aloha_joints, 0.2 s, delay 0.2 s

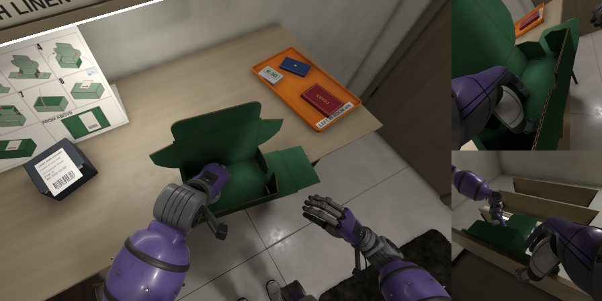R joints -19 0 19 84 139 -75 -135, 267 -165 881, 82 50 -28, 24 15 96, 44, tips 15 16 125, 21 75 125, 4 75 126, -12 76 122. L joints 39 31 -48 107 42 -65 -3, 419 33 917, 5 2 -100, -59 81 -1, 50, tips 15 -14 124, 21 -78 125, 4 -79 125, -13 -80 121. Torso joints 530. Base. Camera 235 90 1500, 43 -20 -88, -45 -89 -1
[0.684, 0.536, -0.844, 1.873, 0.728, -1.133, -0.054, 0.52, 0.015, -0.014, 0.124, 0.021, -0.078, 0.125, 0.004, -0.079, 0.125, -0.013, -0.080, 0.121, -0.338, -0.001, 0.325, 1.469, 2.422, -1.303, -2.364, 0.45, 0.015, 0.016, 0.125, 0.021, 0.075, 0.125, 0.004, 0.075, 0.126, -0.012, 0.076, 0.122, 0.530, 0.000, 0.000, 0.000]

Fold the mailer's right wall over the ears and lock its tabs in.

[0.684, 0.534, -0.849, 1.859, 0.725, -1.128, -0.063, 0.52, 0.015, -0.014, 0.124, 0.021, -0.079, 0.125, 0.004, -0.079, 0.125, -0.013, -0.080, 0.121, -0.130, -0.019, 0.256, 1.115, 2.589, -1.375, -2.643, 0.45, 0.015, 0.017, 0.125, 0.021, 0.076, 0.125, 0.004, 0.075, 0.126, -0.012, 0.076, 0.122, 0.528, 0.000, 0.000, 0.000]
